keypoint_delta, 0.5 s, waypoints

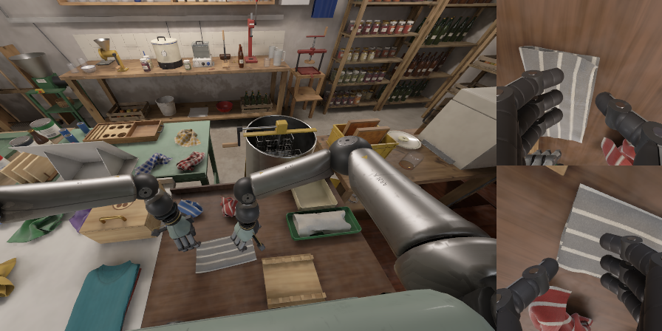R -2 700 251, 0 100 0, -79 0 -61, 41, tips 0 -30 145, 23 29 146, 0 29 146, -23 29 147. L -222 685 243, 24 96 -12, -22 17 96, 32, tips 0 26 145, 23 -24 147, 0 -24 146, -23 -24 147. Base. Camera 776, 0 73 69, 100 0 0

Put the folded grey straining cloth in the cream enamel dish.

R506526490509501476478497520t500500500i500500500m500500500r500500500 L500500500500501505502499496t500500500i500500500m500500500r500500500 B500500500
